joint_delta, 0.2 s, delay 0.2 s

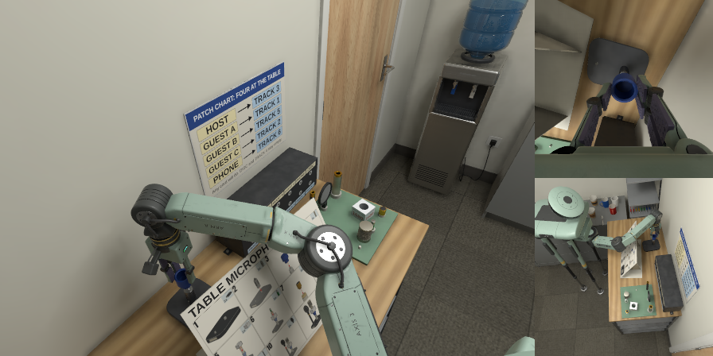R joints 32 115 -82 75 -67 103 -75, 776 89 151, 0 0 -100, 85 53 0, 39. Torso joints 603. Base. Camera 266 166 828, 62 -45 -64, -62 -78 -6

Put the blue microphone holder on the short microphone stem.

R507487493521493483515492 B500500500
